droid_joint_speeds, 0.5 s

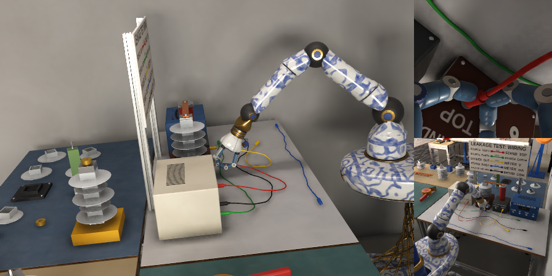R joints 12 43 17 93 -27 13 -89, 705 23 43, 55 8 -83, -32 94 -12, 6, tips 0 -15 133, 7 6 131, -4 8 130. Torso joints 469. Base. Camera 457 1716 787, 15 -93 -34, -99 -13 -9

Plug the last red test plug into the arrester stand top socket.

[0.00, 0.03, 0.01, -0.05, 0.00, 0.03, 0.00, 1.00, 0.000, 0.000, 0.000, 0.000, 0.000, 0.000, 0.000, 0.000, 0.000, 0.000, 0.000, 0.000, 0.000]
